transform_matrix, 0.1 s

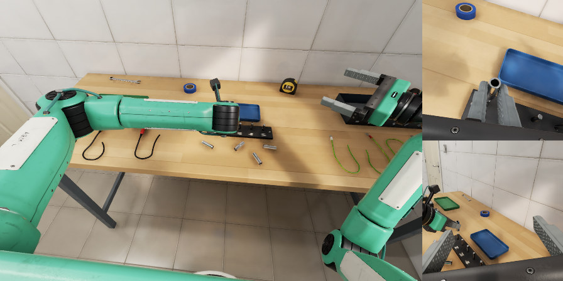R 592 -274 265, 64 77 -7, 75 -60 26, 110. L 670 38 88, 79 14 -60, 17 -98 0, 14. Camera 134 7 540, 66 7 -75, 10 -100 0
right matrix: -0.157 0.754 0.637 0.592 0.220 -0.602 0.767 -0.274 0.963 0.261 -0.072 0.265; gripper: 0.110
left matrix: 0.589 0.174 0.789 0.670 0.104 -0.985 0.139 0.038 0.801 0.000 -0.598 0.088; gripper: 0.014

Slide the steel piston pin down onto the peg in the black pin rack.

right matrix: -0.158 0.754 0.637 0.592 0.221 -0.602 0.767 -0.274 0.963 0.262 -0.071 0.265
left matrix: 0.591 0.174 0.788 0.670 0.106 -0.985 0.138 0.038 0.800 0.002 -0.600 0.073; gripper: 0.000
